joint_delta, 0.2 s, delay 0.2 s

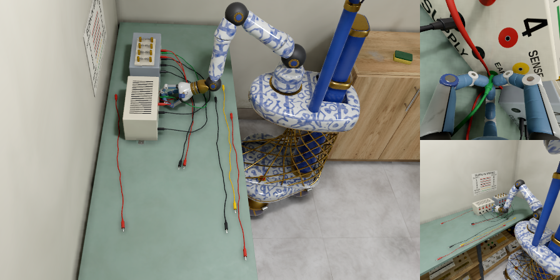R joints 2 51 21 122 12 -62 41, 641 127 39, 92 9 -37, 27 -84 46, 8, tips 0 -11 132, 12 7 132, -9 6 131. Torso joints 488. Base. Camera 438 1528 1397, -2 -65 -76, -100 -6 7

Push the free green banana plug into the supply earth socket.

R501496500513501495502492t500515489i479487480m519488482 B500500500
